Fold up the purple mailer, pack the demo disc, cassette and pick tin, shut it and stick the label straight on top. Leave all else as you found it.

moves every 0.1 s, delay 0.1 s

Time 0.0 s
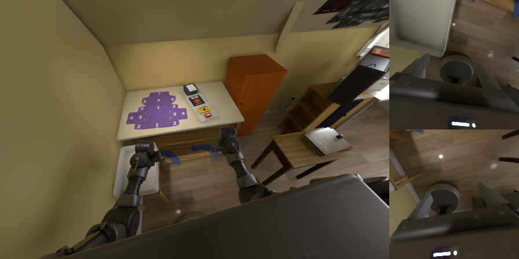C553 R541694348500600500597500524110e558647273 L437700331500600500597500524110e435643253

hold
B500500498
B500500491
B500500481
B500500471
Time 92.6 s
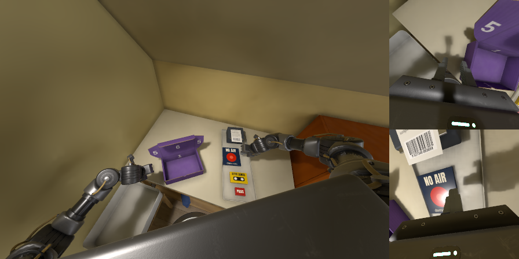C553 R581709359474592528595529492000e625601302 L431691320500590544595486529030e388635238

R487479500501500518500
R486480501502500518500
R484481502502500518500
R481483501501500518500
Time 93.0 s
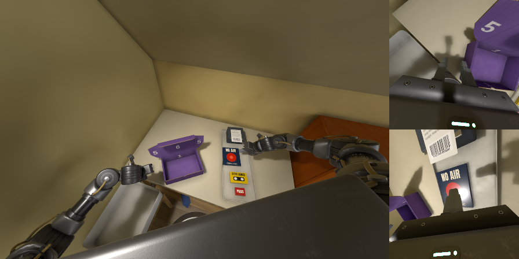C553 R576701359453583529586551493000e629599298 L431691320500590544595486529030e388635238

R478484501501500518500
R477487501501500518500
R478488502502500517536
R482491501501500512500
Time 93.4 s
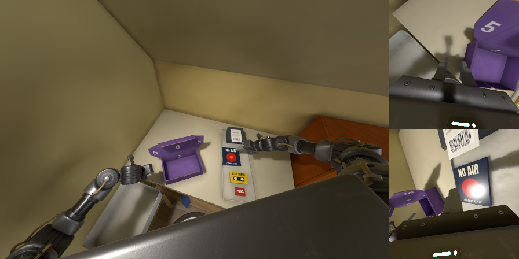C553 R567695360435569530571570494000e629602296 L431691320500590544595486529030e388635238

R487491501501500506500
R491492501500500502500
R493492500500500501500
R496495500500500501500
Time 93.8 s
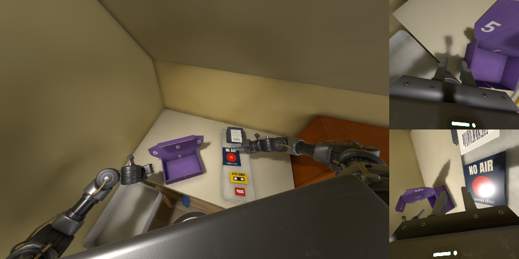C553 R563692360431565531567574494036e629602295 L431691320500590544595486529030e388635238

R498499500500500499500
R496504500499500491500
R494508501499500482500e495493514
R492512501498499475500 L499501499
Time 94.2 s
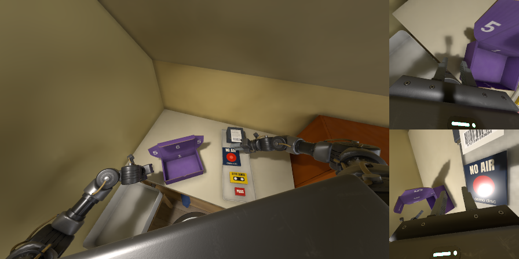C553 R561693360438572530575566494036e628601298 L430691320500590544595486529030e387635238

R492513501498499473500
R493511500498500473500 L499500500
R495508500498500476472
R498505500499500484500 L501499500
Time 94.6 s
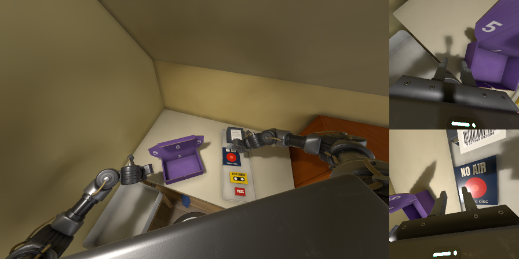C553 R559698360466590528593537493032e622601305 L431691320500590544595486529030e388635237

hold
hold
hold
R499500500 L500501500
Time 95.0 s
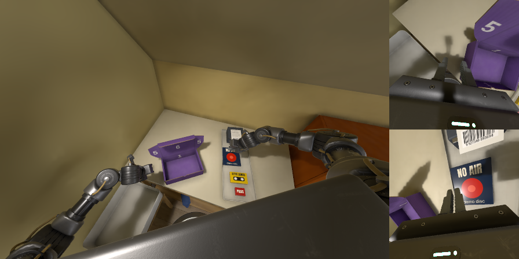C553 R559698360472592528595531493006e619601307 L431691320500590544595486529030e388635237

L499501500
hold
hold
R500500500
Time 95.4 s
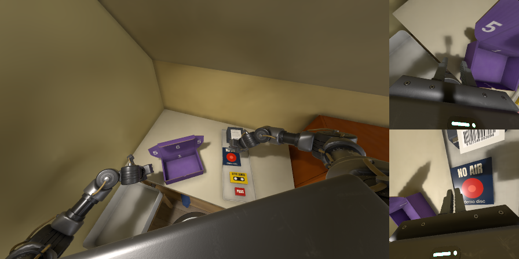C553 R559698360472592528595531493006e619601307 L430691320500590544595486529030e387635237

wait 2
R501499500 L501499500
R503499499500500499494
R515498496500500496500
R528498493500500493500
R537498491499500491500
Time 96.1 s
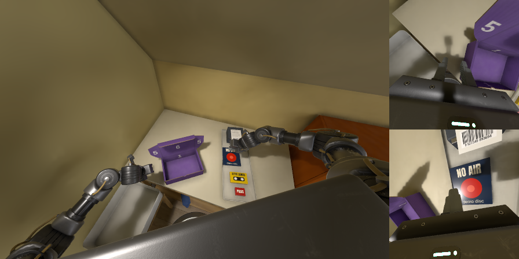C553 R562698360475593528596528493000e622600306 L431691320500590544595486529030e388635237

R539498490499500490500
R540498490499500490500e514486495
R540498490499500490500
R539497491499500490500
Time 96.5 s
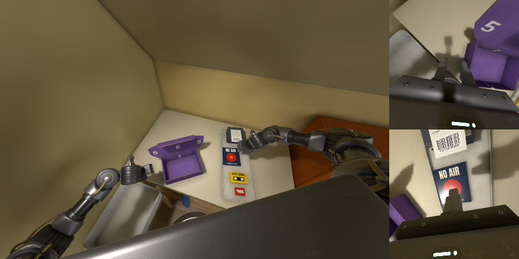C553 R577697356487595527599515493000e627595304 L431691320500590544595486529030e388635238

R538499491499500490500 L499501500
R537504492499500491500 L500500500
R531511495499500492500
R519521500 L500499500
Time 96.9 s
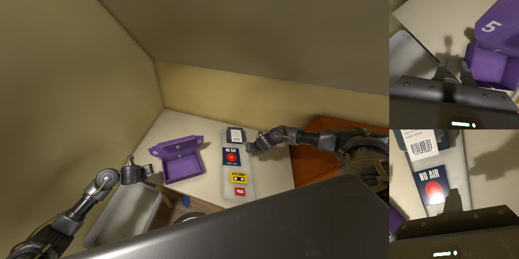C553 R592697353499597526600503493000e630593302 L431691320500590544595486529030e388635238

R507527505
R501521505
R500509503
hold
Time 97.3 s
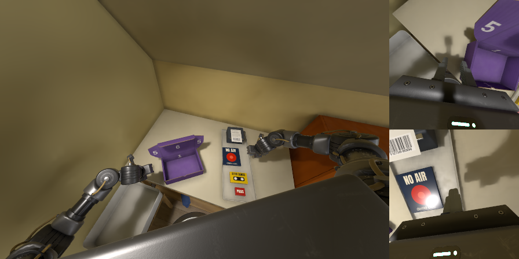C553 R595706354502597525600500493000e627597302 L431691320500590544595486529030e388635237

hold
hold
R500500500
R500496500505500501500
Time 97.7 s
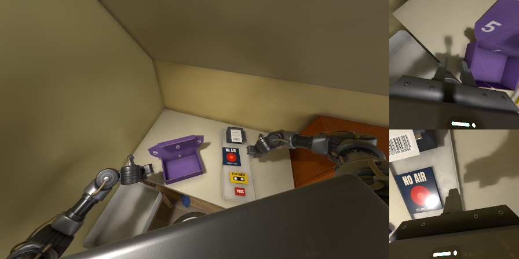C553 R595706354502597525600500493000e627597302 L430691320500590544595486529030e388635238

R500487500513500504500
R498478499517500505500
R496472497515501505500e522483481
R487478497506501502500e508488497 L500500499
